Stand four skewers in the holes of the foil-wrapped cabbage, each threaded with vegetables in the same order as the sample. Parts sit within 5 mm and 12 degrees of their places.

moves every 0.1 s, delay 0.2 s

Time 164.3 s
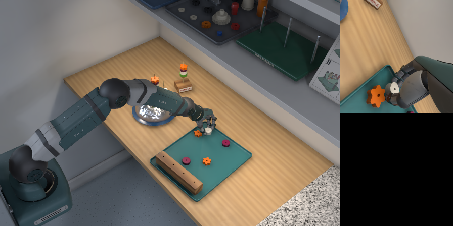C544 R540827556521597486561498580023t515527624i521565625m504565625e456723498

Rt500509498
hold
R500499500
R500493500t500507498i500495499
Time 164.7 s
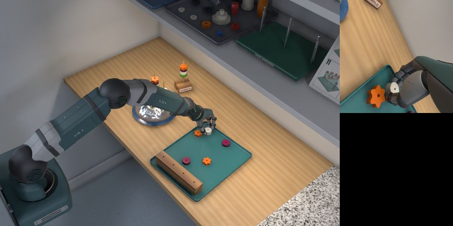C544 R540827556521597486560498580023t515527624i521565625m504565625e456723498

R499484500t500505499i500496499m500497499
R491476503500499500500t500504499i499497499m500498499
R482471507500498500500i499498500
R471468511500496500500
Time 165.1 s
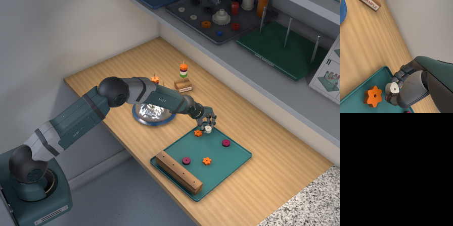C544 R539821557521597486560498580023t515526624i521565625m504565625e454719498

R462467514500495500500
R458467515500494500500
R457468515500493500500
R457468515500493500500i500496499
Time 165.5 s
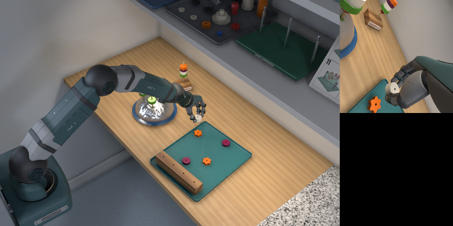C544 R524808562523597488554498584024t515526624i521565626m504565625e444705497

R457468516500493501500
R457467516499493501500
R457467516499493501500i500497499
R457468516500493501500
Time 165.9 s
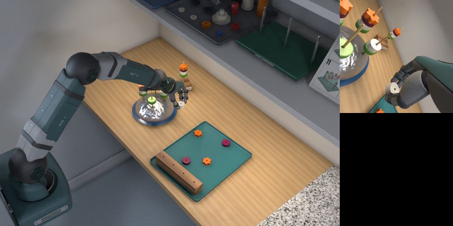C544 R507794569524597490545498589024t515526624i521565626m504565625e433693495

R457468516500493500500
R458469515500493500500
R461471515500493500500
R470478512500495501500
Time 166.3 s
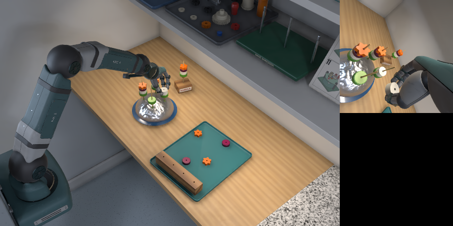C544 R489781575525597493535498593024t515526624i521565625m504565625e421685491

R480485508499496501500
R490494504
hold
hold
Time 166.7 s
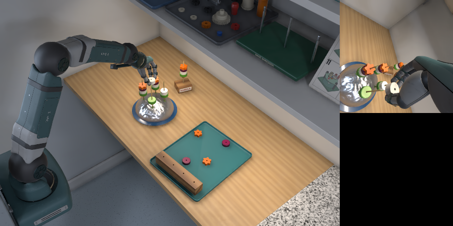C544 R480774578525597494530499595024t515526624i521565625m504565625e416682489

R500501500
hold
R500500500
R500501500
R500507500
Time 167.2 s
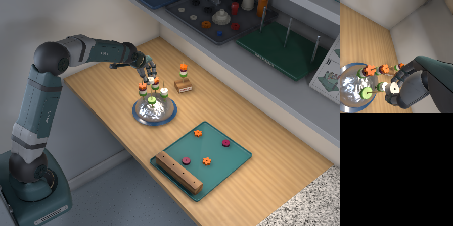C544 R480774579524597494530499595024t515526624i521565625m504565625e416682490

R500514499
R500516499
R500514499
R500512500
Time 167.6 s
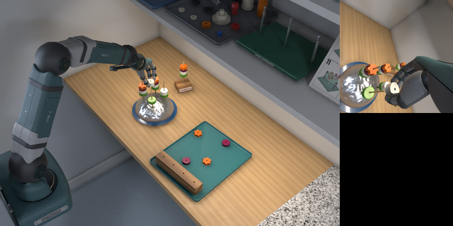C544 R480779578524597494530499595024t515526624i521565625m504565625e417683491

R500512500
R500519501
R501526501
R501532501
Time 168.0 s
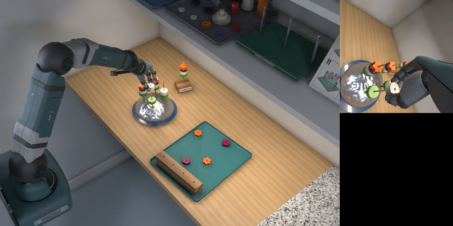C544 R480785579524597494530499595024t515526624i521565625m504565625e419685493

R501532501
R500524501
R500514501t500503500i500498500m501499500
R500506500t500501500i500499500m500499500
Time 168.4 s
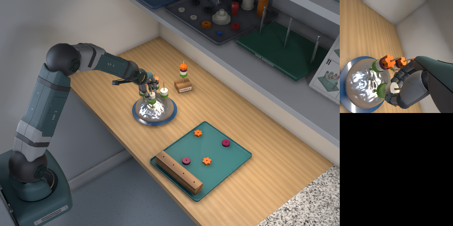C544 R480797579524597493530499595024t515526624i521565625m504565625e423690498

R500502500t500499500i500501500m500501500
Rt500497500i500503500m500503500
Rt500495500i500505500m500505500
Rt500495500i500506500m500507500
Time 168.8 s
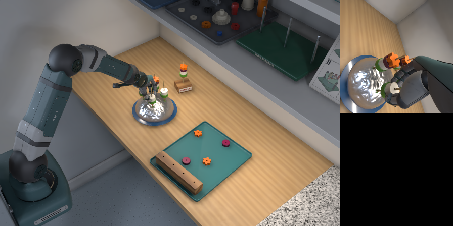C544 R480799579524597494530499595027t515524624i521567626m504566625e423690499

Rt500498500m500505500
hold
R500496500
R500488500
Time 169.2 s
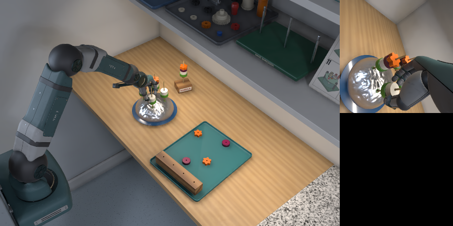C544 R480799579524597494530499595037t515520624i521572626m504573625e423690499

R501477499
R503466498501501500500
R509466495501502500500
R518478491500505501500
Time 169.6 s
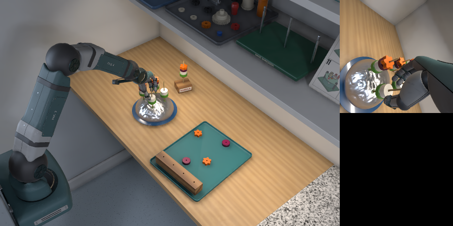C544 R481790579525597494530498595037t515521624i521572626m504573625e421687496

R529495486501508502500
R539511482502513504500
R545520478503516505500
R548523476504518505500
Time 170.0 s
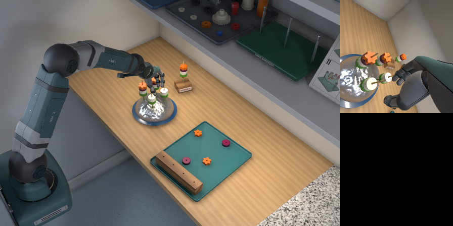C544 R491786574521598493541498591037t515521624i521572626m504573625e424687493

R549524475504518505500
R549524475504517504500
R549524475505517504500
R548524474505517504500
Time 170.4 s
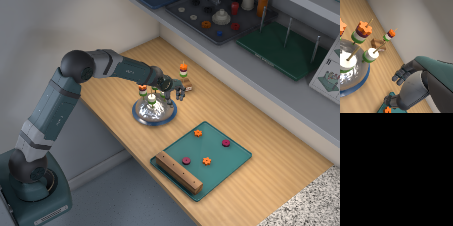C544 R511796564511599494563497577037t515521624i521572626m504573625e436694494

R548523474505516504500
R548523475505516504500
R548524475505516504500
R548524474505516503500
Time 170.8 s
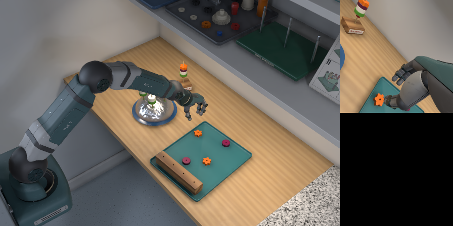C544 R530806554504600500580497559037t515521624i521572626m504573625e448705493

R548524474505514503500
R546523475503512502500
R540520479502509501500
R529514485501506500500
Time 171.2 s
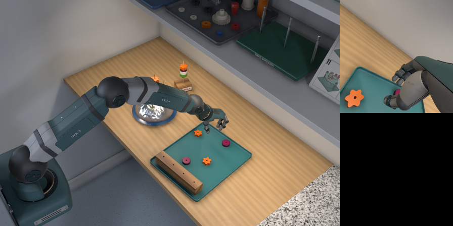C544 R550817544499600505591499541037t515521624i521572626m504573625e459719490

R517509490
R507504496
R502502498500500499500
hold
